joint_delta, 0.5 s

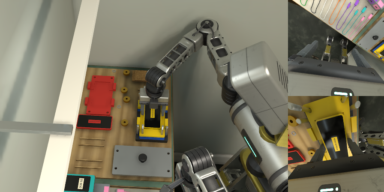R joints 81 99 -92 129 -96 80 -39, 276 -393 877, 0 0 -100, -94 35 0, 70. L joints 109 30 -81 111 -67 101 -95, 347 75 1076, 0 0 -100, 0 -100 0, 110. Torso joints 379. Base. Camera 655 486 2103, -23 -60 -76, -95 31 4

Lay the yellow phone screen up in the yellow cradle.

R500499500500499501501515 B500500500
